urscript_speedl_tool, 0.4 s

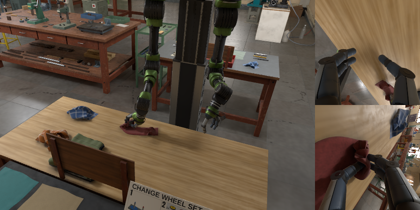R -169 988 1351, -64 63 45, -51 -78 36, 1, tips 0 -12 144, 12 6 147, -12 6 147. L 327 859 1132, 0 100 0, -78 0 -62, 52, tips 0 35 145, 12 -34 146, -12 -35 146. Base. Camera 1832, 2 53 85, 100 -3 0

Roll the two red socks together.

speedl(in_tool([0.002, 0.005, -0.016, 0.00, 0.00, 0.00]), a=5) # right
rq_move(146) # right
set_thumb([0.000, -0.123, 0.033]) # right
set_index([0.000, 0.125, 0.024]) # right
set_middle([0.000, 0.125, 0.024]) # right
speedl(in_tool([-0.001, 0.001, 0.001, 0.00, 0.00, 0.00]), a=5) # left
rq_move(150) # left
set_thumb([0.000, 0.000, 0.000]) # left
set_index([0.000, 0.000, 0.000]) # left
set_middle([0.000, 0.000, 0.000]) # left
set_base([0.000, 0.000, 0.000])
